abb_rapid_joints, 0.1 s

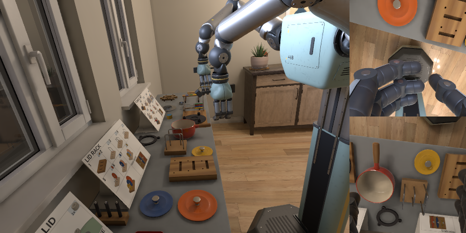R joints -31 128 21 121 -60 20 53, 439 -367 378, 0 0 -100, 0 100 0, 126, tips 0 -75 145, 23 74 147, 0 74 147, -23 74 147. L joints 116 19 -113 108 -69 18 -92, 480 70 369, 0 0 -100, 0 -100 0, 7, tips 0 38 145, 23 7 135, 0 13 131, -23 7 135. Torso joints 853. Base. Camera 698 768 686, -5 -93 -37, -99 10 -11
T_ROB_R: MoveAbsJ [-30.6,127.7,21.3,120.7,-60.4,19.6,53.0], vmax, fine, tool0;
T_ROB_R: g_MoveTo 126.1;
T_ROB_R: Set_thumb [0.0,-75.3,145.1];
T_ROB_R: Set_index [23.0,73.6,146.7];
T_ROB_R: Set_middle [0.0,73.6,146.7];
T_ROB_R: Set_ring [-23.0,73.6,146.7];
T_ROB_L: MoveAbsJ [115.8,19.4,-113.4,108.4,-68.8,18.5,-92.4], vmax, fine, tool0;
T_ROB_L: g_MoveTo 7.5;
T_ROB_L: Set_thumb [0.0,37.8,144.9];
T_ROB_L: Set_index [23.0,6.7,135.0];
T_ROB_L: Set_middle [0.0,12.6,130.9];
T_ROB_L: Set_ring [-23.0,6.7,135.0];
Set_torso [852.6];
Set_base [0.0,0.0,0.0];

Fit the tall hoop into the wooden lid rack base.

T_ROB_R: MoveAbsJ [-30.5,127.6,21.3,120.8,-60.5,19.7,53.0], vmax, fine, tool0;
T_ROB_L: MoveAbsJ [115.8,19.4,-113.3,108.6,-68.8,18.5,-92.3], vmax, fine, tool0;
T_ROB_L: g_MoveTo 5.4;
T_ROB_L: Set_thumb [0.0,38.2,144.4];
T_ROB_L: Set_index [23.0,6.5,135.2];
T_ROB_L: Set_middle [0.0,14.6,125.9];
T_ROB_L: Set_ring [-23.0,6.5,135.2];
Set_base [17.5,-44.2,-1.7];
